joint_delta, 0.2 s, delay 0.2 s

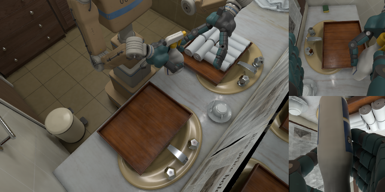R joints 14 13 127 53 -94 -113, 486 -81 1124, 40 68 -61, -84 54 5, 46, tips 0 -37 179, 43 34 184, 14 34 184, -14 34 184, -43 34 184. L joints 54 7 82 67 -103 43, 587 -63 1248, -3 -81 -59, -100 4 0, 156, tips 0 95 181, 43 -93 183, 14 -93 183, -14 -93 183, -43 -93 183. Torso joints 648. Camera 793 -613 1886, -34 31 -89, 74 68 -4

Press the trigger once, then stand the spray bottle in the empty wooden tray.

R529472492457441503485t500528491i500487497m500487497r500486497l500487497 L490484526480509531500t500504498
